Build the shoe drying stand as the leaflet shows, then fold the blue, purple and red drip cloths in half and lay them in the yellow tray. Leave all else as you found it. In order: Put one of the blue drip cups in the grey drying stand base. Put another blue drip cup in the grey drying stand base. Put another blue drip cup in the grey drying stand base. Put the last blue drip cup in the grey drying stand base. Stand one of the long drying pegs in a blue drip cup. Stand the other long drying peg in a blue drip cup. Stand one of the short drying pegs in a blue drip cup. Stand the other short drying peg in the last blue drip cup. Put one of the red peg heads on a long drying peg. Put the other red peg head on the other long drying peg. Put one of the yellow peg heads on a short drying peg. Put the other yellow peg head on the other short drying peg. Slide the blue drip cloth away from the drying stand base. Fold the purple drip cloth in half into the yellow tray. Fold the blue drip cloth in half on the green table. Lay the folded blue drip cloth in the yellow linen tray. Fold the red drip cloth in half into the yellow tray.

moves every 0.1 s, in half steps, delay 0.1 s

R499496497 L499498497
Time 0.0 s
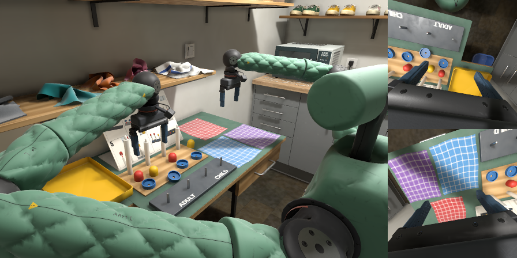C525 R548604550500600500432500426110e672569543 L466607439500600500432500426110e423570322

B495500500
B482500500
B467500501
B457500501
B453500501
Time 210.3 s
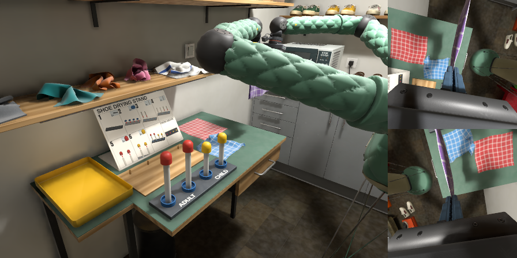C525 R602569582485597483426500567003e735516612 L574569552515598516574500433003e521524425

hold
B500503500
B500510500
B500516500
R495496492 B501522500
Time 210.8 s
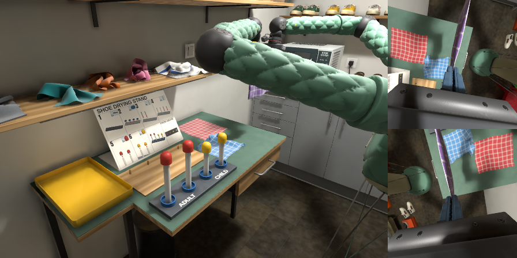C525 R601569581484597483426500567003e734515610 L573569550514598516574500433003e519524423

B501529500
B501535499
B501539500
B501545500
B501550500
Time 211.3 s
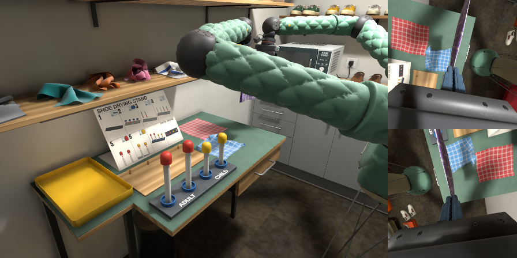C525 R587569567485597483426500567003e722515598 L560569536515598516574500433003e508524411

B501554500
B501557500
B501561500
B502563500
B502566500
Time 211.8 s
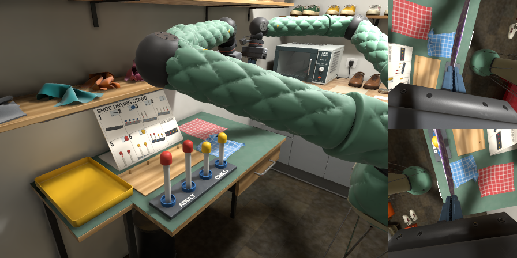C525 R569569547485597483426500567003e702515576 L541569516515598516574500433003e487524389

B501567500
B501569500
B502569500
B502568500
B501569500
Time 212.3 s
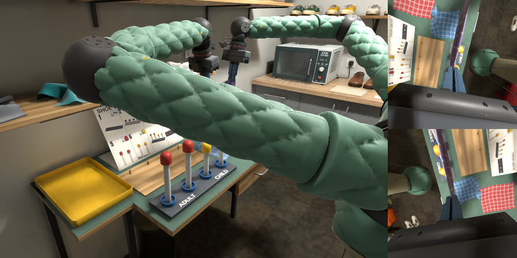C525 R541569517484597483426500567003e677516549 L513569486515598516574500433003e462524362

B501565500
B502566500
B502563500
B501559500
B501557500
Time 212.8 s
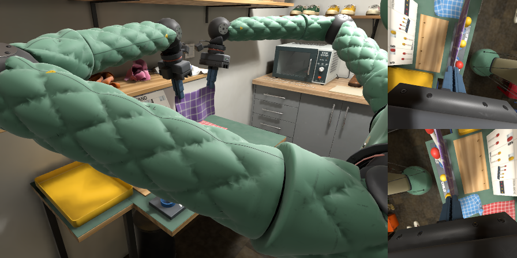C525 R516569491485597483426500567003e653516523 L489569460515598516574500433003e438524336

B501551500
B501548500
B501543500
B501537500
B501531500
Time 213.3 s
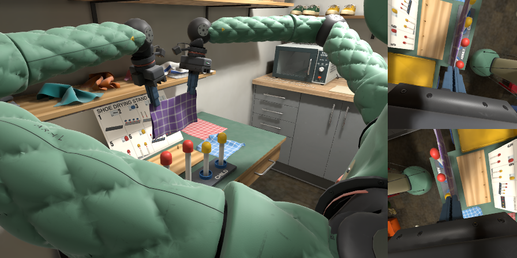C525 R499569471485597483426500567003e634516502 L471569441515598516574500432003e419524316

B501525500
B500519500
B500513500
B500506500
hold
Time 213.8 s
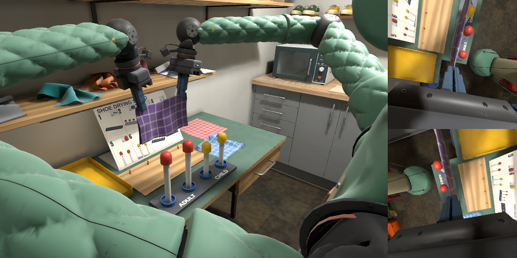C525 R491569463485597483426500567003e625516493 L463569433515598516574500432003e410524307

hold
hold
hold
hold
hold
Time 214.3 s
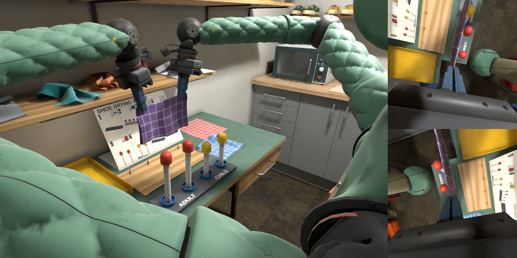C525 R491569464485597483426500567003e625516493 L463569433515598516574500432003e410524306

hold
hold
hold
hold
R493500491500498500500 L495500490500498500500
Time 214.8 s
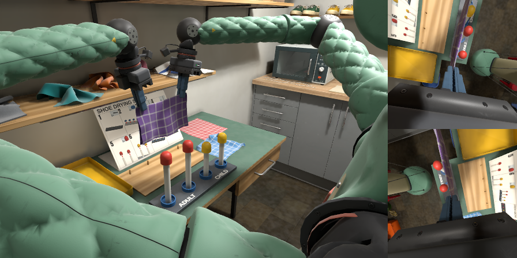C525 R491569464485597483426500567003e625516493 L463569433515598516574500432003e410524306

R483502485502496501500 L487502483502496501500
R467506478503492502500 L479508473503492502500
R455510470502490504500 L471512464502490504500
R448516466504488505500 L462514458502488504500
R444518464504486505500e428502499 L460514455504486505500
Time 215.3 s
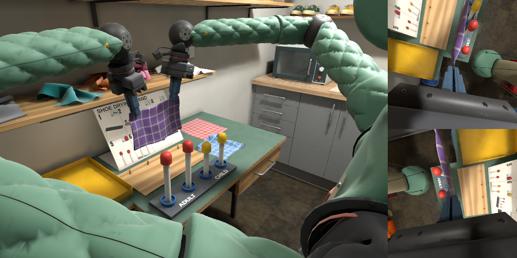C525 R483571459484597483422497562003e618515493 L458572427511598518578503437003e408525300

R443516463504486505500e428500496 L462516454504484505500
R444516464504486505500e426504495 L464514455504484505500
R444516464503486507500e426510495 L461514456504486505500
R442518465503486507500e424512494 L461516456502486504500
R445522472503486507500e430512493 L464522462501486505500
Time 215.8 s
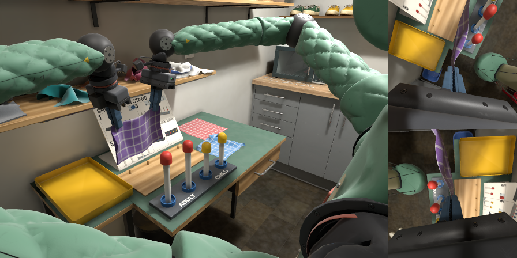C525 R469576451482597484415492552003e601515492 L448576417505597523585508448003e405528284

R451530480503486507500 L468530472503486507500
R460542492504488509500 L475542487504488509500
R466552505504490509500 L479552499504490509500e495520504
R469560512504488509500 L484558504504488509500e496522511
R470558510504488512500 L484558504503488511500e495524513
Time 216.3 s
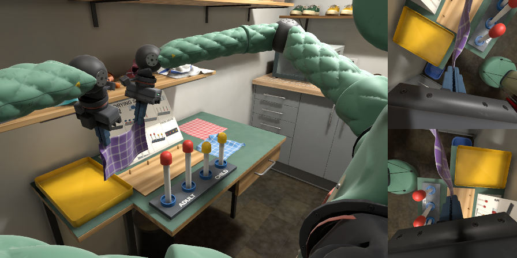C525 R454589448477596485410485540003e589519491 L438589411495596526590516460003e404532276

R469558509504490512500 L484558504504488512500e495524516
R469554509504490509500 L484554504504490509500e495524516
R472552509504490509500 L485552502504490509500
R475548506504492509500 L487546502504490509500
R482534503503494507500 L490534501503494507500
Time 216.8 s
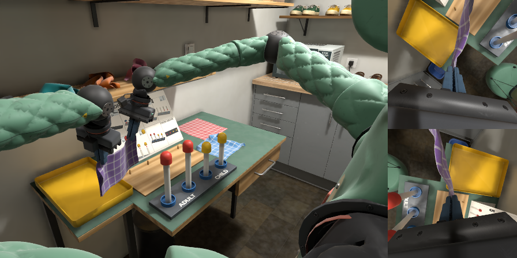C525 R445605450470594486408475530003e582529493 L433605412483594528592525471003e403537277

R491518504502496504500 L496520500502496504500
R497504501501498503500 L500506500
hold
R503498499
hold
